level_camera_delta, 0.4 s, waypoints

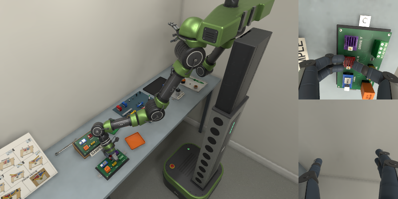R 181 614 1578, -57 21 79, -12 -98 17, 126, tips 0 -75 146, 12 74 147, -12 74 147. L -254 1052 655, -2 100 2, 75 3 -66, 14, tips 0 15 126, 12 -16 129, -12 -16 129. Base. Camera 1077, -1 65 76, 100 1 0

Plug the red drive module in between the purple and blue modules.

R500500500500500500500i500500500m500500500 L502501501501500501508t500505500i500495500m500495500 B500500500
